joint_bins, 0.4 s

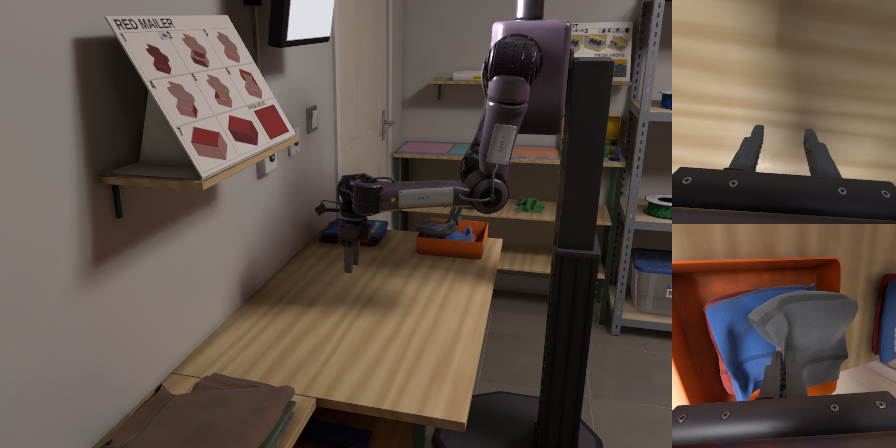R joints 50 72 -124 123 5 -48 6, 258 -255 874, 34 1 -94, 94 0 34, 3. L joints 5 -1 21 89 -69 -91 49, 446 272 902, 5 0 -100, 1 -100 0, 45. Torso joints 906. Base. Camera 2 1700 1512, 30 -90 -32, -95 -31 -2

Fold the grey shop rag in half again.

98 120 130 117 161 129 107 0 128 128 128 128 128 128 128 104 128 128 128 128
